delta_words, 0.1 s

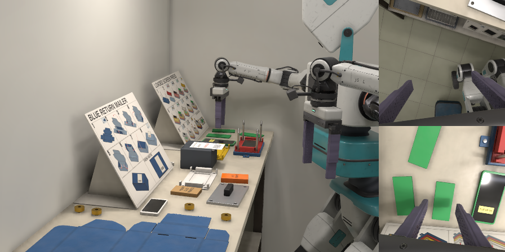R 141 504 2263, 0 100 0, -28 0 -96, 60. L 350 413 1354, 0 100 0, -22 0 98, 128. Base. Camera 561, 0 22 97, 100 -1 0

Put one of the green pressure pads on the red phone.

R left 2 down 3 near 2 tipaway 0 B500500500
